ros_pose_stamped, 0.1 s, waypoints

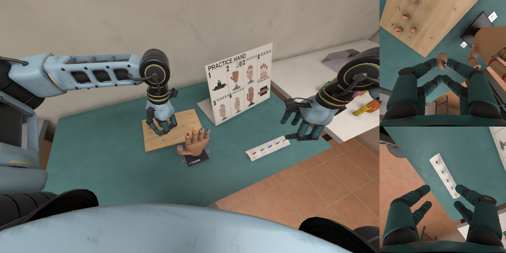R 390 -318 201, 0 0 -100, 100 -4 0, 45, tips 19 -31 131, 19 31 131, -19 31 131, -19 -31 131. L 359 132 177, -16 7 -98, -41 -91 0, 13, tips 19 13 130, 19 -16 131, -19 -5 130, -19 5 130. Base. Camera 124 6 567, 55 6 -83, 10 -99 0
right_pose: {position: {x: 0.3901, y: -0.3183, z: 0.2010}, orientation: {x: 0.722, y: 0.692, z: 0.000, w: 0.001}}
right_gripper: {position: 0.0454}
right_thumb: {thumb_x: 0.0188, thumb_y: -0.0305, thumb_z: 0.1307}
right_index: {index_x: 0.0186, index_y: 0.0311, index_z: 0.1310}
right_middle: {middle_x: -0.0186, middle_y: 0.0311, middle_z: 0.1312}
right_ring: {ring_x: -0.0186, ring_y: -0.0308, ring_z: 0.1311}
left_pose: {position: {x: 0.3591, y: 0.1319, z: 0.1774}, orientation: {x: -0.973, y: 0.211, z: 0.086, w: 0.020}}
left_gripper: {position: 0.0129}
left_thumb: {thumb_x: 0.0186, thumb_y: 0.0132, thumb_z: 0.1299}
left_index: {index_x: 0.0186, index_y: -0.0158, index_z: 0.1308}
left_middle: {middle_x: -0.0186, middle_y: -0.0048, middle_z: 0.1296}
left_ring: {ring_x: -0.0186, ring_y: 0.0046, ring_z: 0.1297}
base: {forward: 0.0000, left: 0.0000, turn_left: 0.000}

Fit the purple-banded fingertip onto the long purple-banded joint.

right_pose: {position: {x: 0.3902, y: -0.3181, z: 0.2012}, orientation: {x: 0.722, y: 0.692, z: 0.001, w: 0.001}}
right_gripper: {position: 0.0451}
right_thumb: {thumb_x: 0.0187, thumb_y: -0.0312, thumb_z: 0.1305}
right_index: {index_x: 0.0186, index_y: 0.0317, index_z: 0.1312}
right_middle: {middle_x: -0.0186, middle_y: 0.0317, middle_z: 0.1312}
right_ring: {ring_x: -0.0186, ring_y: -0.0312, ring_z: 0.1310}
left_pose: {position: {x: 0.3497, y: 0.1269, z: 0.1838}, orientation: {x: -0.944, y: 0.316, z: 0.088, w: 0.028}}
left_gripper: {position: 0.0000}
left_thumb: {thumb_x: 0.0186, thumb_y: -0.0098, thumb_z: 0.1175}
left_index: {index_x: 0.0186, index_y: 0.0222, index_z: 0.1058}
left_middle: {middle_x: -0.0186, middle_y: 0.0281, middle_z: 0.1046}
left_ring: {ring_x: -0.0186, ring_y: -0.0284, ring_z: 0.1037}
base: {forward: 0.0000, left: -0.0001, turn_left: 0.000}
